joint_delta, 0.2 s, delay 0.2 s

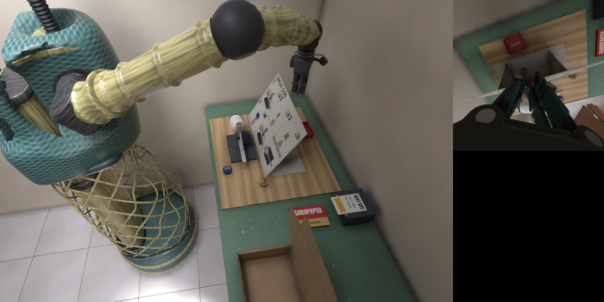R joints 121 24 43 84 -55 -65 -96, 856 -154 338, -1 0 -100, -70 -71 1, 14. Torso joints 836. Base. Camera 319 -926 1014, 16 63 -76, 95 -32 -6

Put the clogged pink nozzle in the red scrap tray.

R443466515363515465379487 B500500500
